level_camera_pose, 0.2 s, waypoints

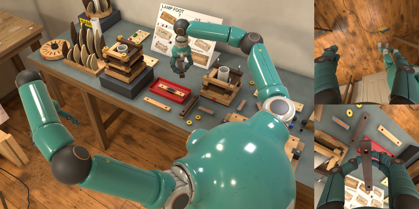R 72 892 1076, 0 100 0, -100 0 -5, 18, tips 0 -18 145, 12 17 147, -12 18 146. L -391 754 602, 0 100 1, 84 -1 54, 126, tips 0 75 145, 12 -74 147, -12 -74 147. Base. Camera 1112, -4 73 69, 100 5 0
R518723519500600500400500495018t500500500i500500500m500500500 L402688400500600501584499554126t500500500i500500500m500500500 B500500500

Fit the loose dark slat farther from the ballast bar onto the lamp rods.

R530723525501600500402501519004t500519491i500484494m500486495 L402689400500600501584499554126
